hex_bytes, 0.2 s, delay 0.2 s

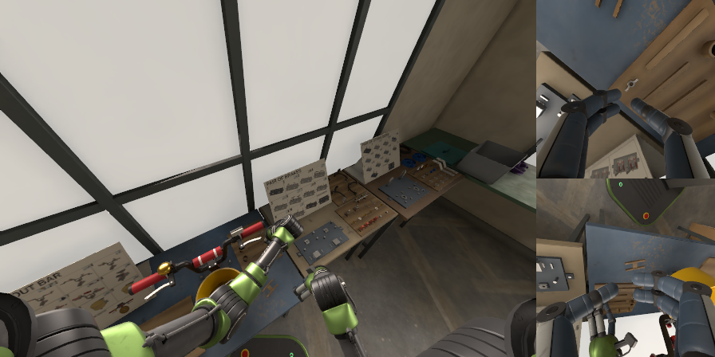R 126 761 208, -35 93 10, -67 -17 -72, 16, tips 0 -17 129, 12 16 131, -12 16 130. L 35 847 394, 5 100 -2, -93 5 37, 13, tips 0 16 146, 12 -14 147, -12 -15 147. Base. Camera 1703, 0 69 72, 100 0 0

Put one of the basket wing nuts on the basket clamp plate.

800800800800800800DF48008008008008008008008008007EE801871800800800E4A800800800800800800800800800800800800
